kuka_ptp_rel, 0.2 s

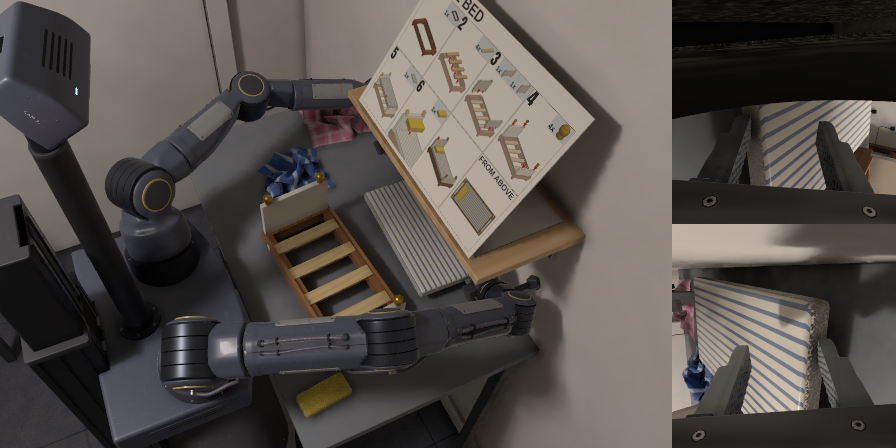R joints 19 70 15 45 23 69 -28, 674 -154 827, 12 81 -57, 13 -59 -80, 50. L joints 28 79 53 40 -18 72 -14, 679 145 826, 9 -81 -58, -15 -58 80, 49. Torso joints 460. Base. Camera 96 -719 2019, 24 54 -81, 92 -40 1

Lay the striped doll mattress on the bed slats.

R: PTP_REL {A1 -0.10, A2 -1.62, A3 0.19, A4 1.06, A5 -0.02, A6 0.91, A7 0.41}
R: GRIP(49.6)
L: PTP_REL {A1 1.29, A2 -2.65, A3 0.08, A4 4.27, A5 0.60, A6 -1.47, A7 1.97}
L: GRIP(48.5)
